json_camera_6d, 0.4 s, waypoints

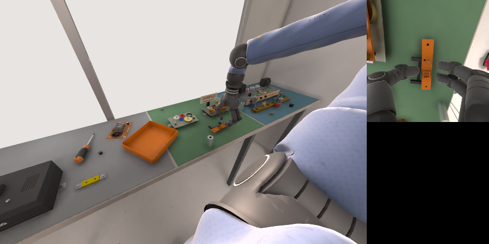R 247 -4 731, 1 80 60, 54 51 -68, 35, tips 0 -30 159, 15 28 160, -15 28 160. Base. Head -40 37. Camera 487, 0 -80 -60
{"arm": {"position": [0.247, -0.004, 0.731], "rotation": [0.844, -0.332, 0.422, 0.537, 0.505, -0.675], "gripper": 0.035, "thumb": [0.000, -0.030, 0.159], "index": [0.015, 0.028, 0.160], "middle": [-0.015, 0.028, 0.160]}, "base": [0.000, 0.000, 0.000], "head": [-0.704, 0.644]}

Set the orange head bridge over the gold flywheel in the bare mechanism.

{"arm": {"position": [0.246, 0.024, 0.752], "rotation": [0.834, -0.344, 0.431, 0.551, 0.497, -0.670], "gripper": 0.035, "thumb": [0.000, -0.029, 0.158], "index": [0.015, 0.028, 0.160], "middle": [-0.015, 0.028, 0.160]}, "base": [0.000, 0.000, 0.000], "head": [-0.703, 0.644]}
